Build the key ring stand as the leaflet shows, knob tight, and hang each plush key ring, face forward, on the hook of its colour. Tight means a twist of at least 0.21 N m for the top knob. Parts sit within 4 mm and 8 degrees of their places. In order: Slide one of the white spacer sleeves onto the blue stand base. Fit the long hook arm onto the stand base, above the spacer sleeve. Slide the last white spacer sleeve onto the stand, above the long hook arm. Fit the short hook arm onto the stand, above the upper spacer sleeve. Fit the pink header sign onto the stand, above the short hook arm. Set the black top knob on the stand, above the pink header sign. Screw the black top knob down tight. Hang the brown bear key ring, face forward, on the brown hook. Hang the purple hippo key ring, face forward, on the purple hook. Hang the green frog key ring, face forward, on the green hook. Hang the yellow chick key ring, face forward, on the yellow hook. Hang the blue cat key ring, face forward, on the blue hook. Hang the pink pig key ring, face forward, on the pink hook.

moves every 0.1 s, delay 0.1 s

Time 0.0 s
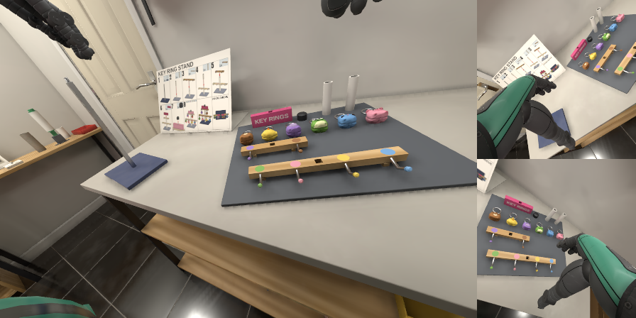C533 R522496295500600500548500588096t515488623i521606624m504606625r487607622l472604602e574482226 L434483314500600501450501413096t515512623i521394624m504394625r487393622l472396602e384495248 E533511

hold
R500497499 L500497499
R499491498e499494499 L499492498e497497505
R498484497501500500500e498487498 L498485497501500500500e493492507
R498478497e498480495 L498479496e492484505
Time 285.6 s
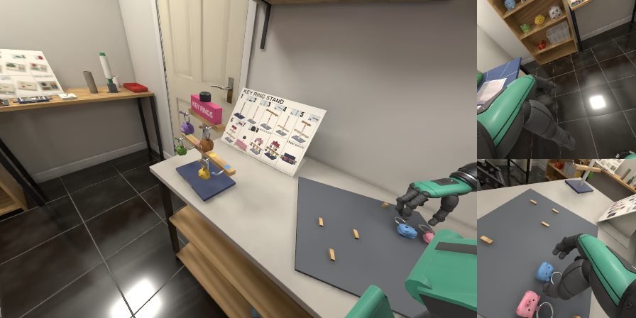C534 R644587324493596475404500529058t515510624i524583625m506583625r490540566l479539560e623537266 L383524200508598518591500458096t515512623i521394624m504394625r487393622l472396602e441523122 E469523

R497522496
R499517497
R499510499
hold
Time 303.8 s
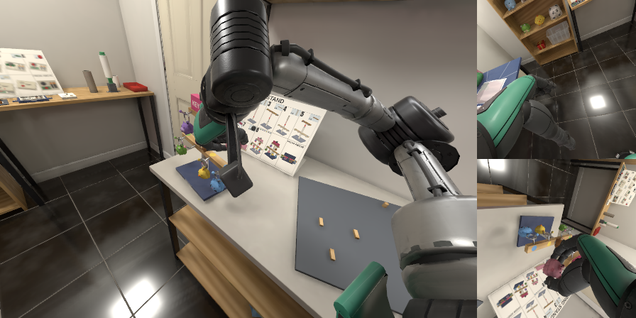C534 R495541326549551571414540531031t515523624i524569625m506569625r490542557l479541552e569516317 L383524200508598518591500458096t515512623i521394624m504394625r487393622l472396602e441523122 E469523

R441516505521503492500e426459493
R444523514521505491500e422481491
R448530522522506492500e425502491
R456536530522506494500e435516491
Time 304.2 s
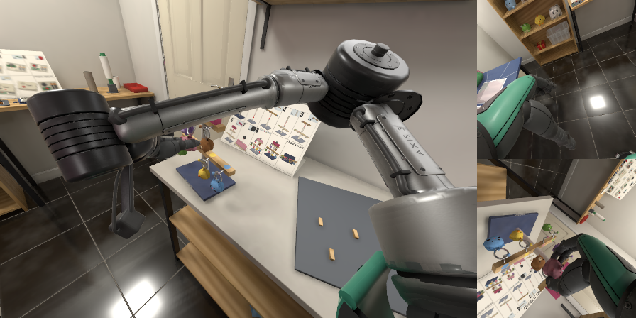C534 R473547330558524578421538548031t515523624i524569625m506569625r490542557l479541552e543505315 L383524200508598518591500458096t515512623i521394624m504394625r487393622l472396602e441523122 E469523

R465540536522506496500e443525491
R474543541522506499500t500507499m500497499
R483544545521506502500
R492541544518505504500
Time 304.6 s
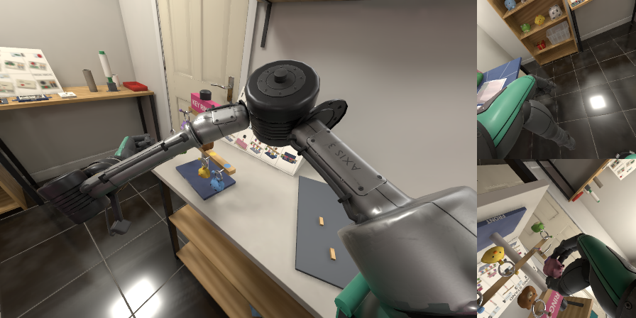C534 R459564347568493573429519568031t515524624i524569625m506569625r490542557l479541552e514519309 L383523200508598518591500458096t515512623i521394624m504394625r487393622l472396602e441523122 E469523

R499536540515504505500e491549502
R503529533511503504500e499548504
R505522525508502503500e504537503
R504515515504501502500e504524502
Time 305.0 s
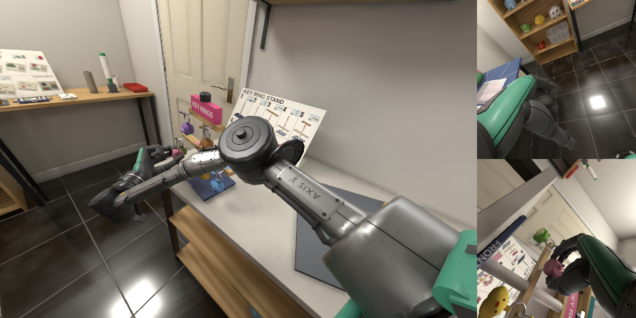C534 R457577361572485567432500573030t514524624i524569625m506569625r490542557l479541552e511538310 L383524200508598518591500458096t515512623i521394624m504394625r487393622l472396602e441524122 E469523

hold
R502502502
hold
hold
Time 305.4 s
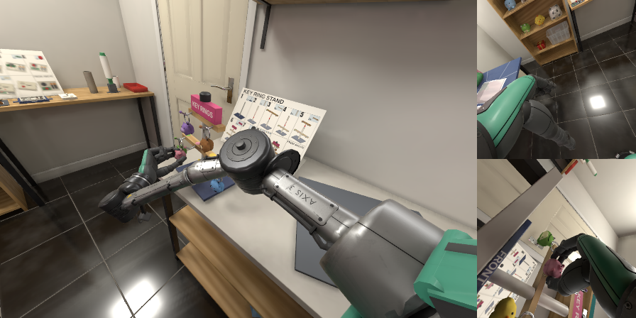C534 R458579363573485567432499574030t514524624i524569625m506569625r490542557l479541552e512541310 L383524200508598518591500458096t515512623i521394624m504394625r487393622l472396602e441524122 E469523

hold
hold
R501500501
hold
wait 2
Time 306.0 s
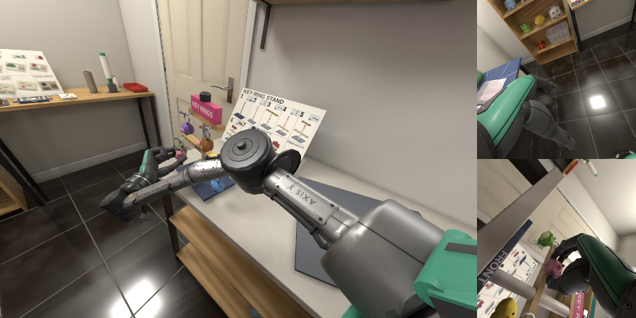C534 R458579363573485567432500574030t514524624i524569625m506569625r490542557l479541552e512541310 L383524200508598518591500458096t515512623i521394624m504394625r487393622l472396602e441523122 E469523

R500502500502500497500
R501504500504500495500e498509498
R502506500504500495500e500512499
R503505502504500495500e501511500
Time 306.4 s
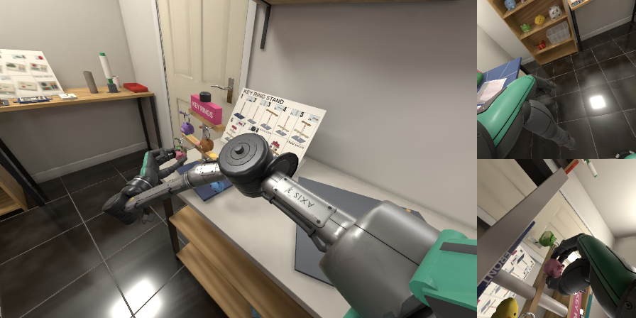C534 R459580363572479566432500574030t514524624i524569625m506569625r490542557l479541552e511543310 L383524200508598518591500458096t515512623i521394624m504394625r487393622l472396602e441524122 E469523

R507504505e505508502
R509503507e510506505
R509505507e508506504
R507508505e507508503
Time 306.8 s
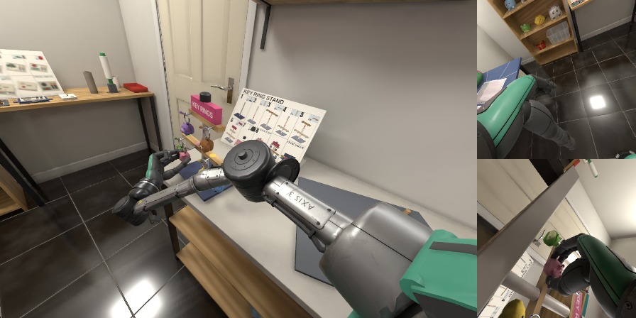C534 R461582365571475565433500574030t514524624i524569625m506569625r490542557l479541552e513546311 L383524200508598518591500458096t515512623i521394624m504394625r487393622l472396602e441523122 E469523

R505507505e505508502
R504508504e504509501
R504508504e504509500
R504507504e504508500
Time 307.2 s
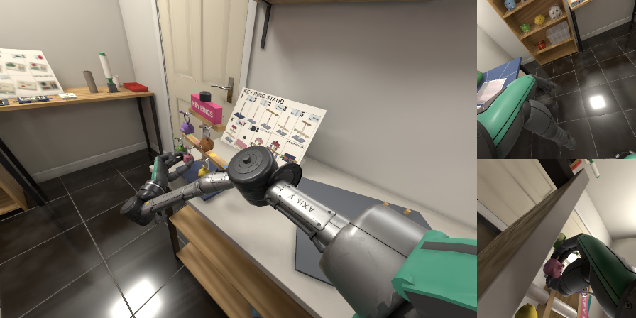C534 R464586368571475565432500574030t514524624i524569625m506569625r490542557l479541552e516551312 L383524200508598518591500458096t515512623i521394624m504394625r487393622l472396602e441523122 E469523

R503505502e503506500
Rt502506499
hold
R500501500
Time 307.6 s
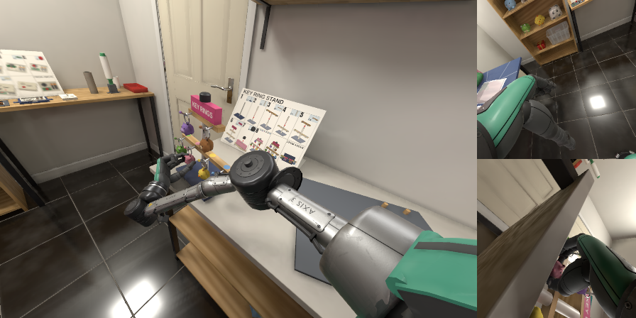C534 R464587368571475565432500574030t514524624i524569625m506569625r490542557l479541552e517552312 L383524200508598518591500458096t515512623i521394624m504394625r487393622l472396602e441524122 E469523

Rt502505499i499497500
Rt501502500i500499500m500499500
Rt500499500i500501500m500501500
Rt500499500i500502500
Rt500499500i500503500m500502500
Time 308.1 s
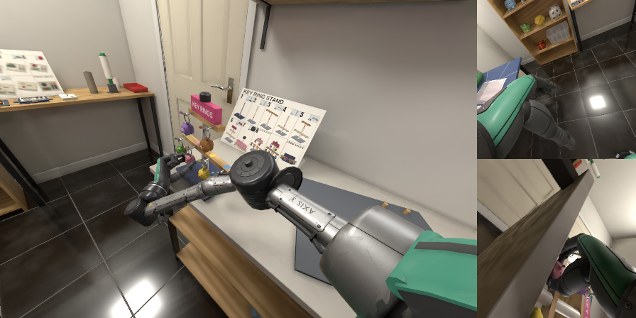C534 R464587368571475565432500574033t513522624i523569625m506570625r490542557l479541552e517552312 L383524200508598518591500458096t515512623i521394624m504394625r487393622l472396602e441524122 E469523

Rt501498500i500503500m500502500
Rt501495500i500506500m500506500r500500501l500500501
Rt502488500i500511500m500512500r500500502l500499502
Rt501490500i500510500r500498506l501497503
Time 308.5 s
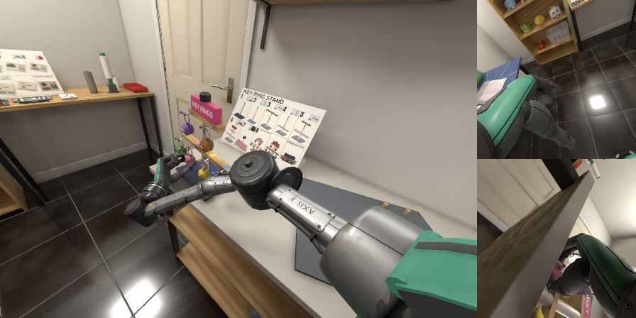C534 R464587368571475565432500574041t514518624i523574625m506575625r490542558l479541553e517552312 L383524200508598518591500458096t515512623i521394624m504394625r487393622l472396602e441524122 E469523

Rm500506500l500499505
Rr500500504l500499504
Rt501500500r500500502
R499500499r500500502l500500502
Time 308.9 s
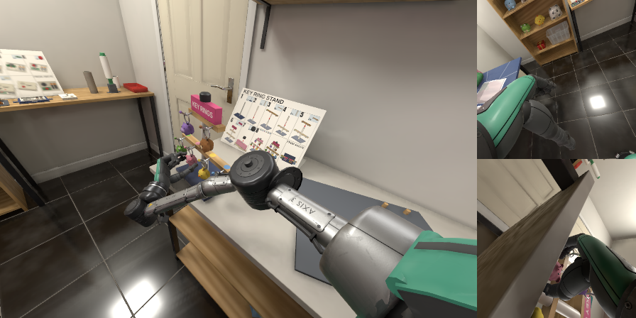C534 R464587368571475565432500574058t514510624i523583625m506583625r490540563l479539557e517552312 L383524200508598518591500458096t515512623i521394624m504394625r487393622l472396602e441523122 E469523

R493502494
R486504487r500500502e491512492
R482502482500499499500e491512491
R483496480500496499500e493502495
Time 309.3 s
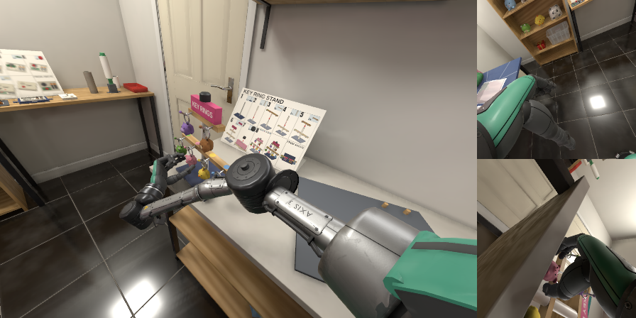C534 R460588364571475565433501574058t515510624i523583625m506583625r490540566l478539559e514556309 L383524200508598518591500458096t515512623i521394624m504394625r487393622l472396602e441523122 E469523

R488479478500491500500
R496464476500486500500
R500455475500483500500e531472522
R501453475500482500500
